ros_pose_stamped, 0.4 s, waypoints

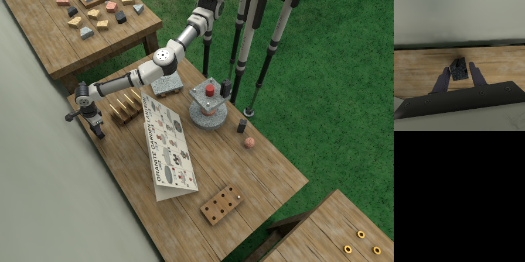R 973 54 76, 21 5 -98, 20 -98 0, 45. Base. Camera 880 762 1042, -27 -37 -89, -80 59 0
pose: {position: {x: 0.9735, y: 0.0544, z: 0.0765}, orientation: {x: -0.989, y: -0.099, z: -0.109, w: 0.012}}
gripper: {position: 0.0451}
base: {forward: 0.0000, left: 0.0000, turn_left: 0.000}

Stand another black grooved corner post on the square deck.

pose: {position: {x: 0.9734, y: 0.0540, z: 0.0815}, orientation: {x: -0.989, y: -0.099, z: -0.109, w: 0.012}}
gripper: {position: 0.0000}
base: {forward: 0.0000, left: 0.0002, turn_left: 0.000}
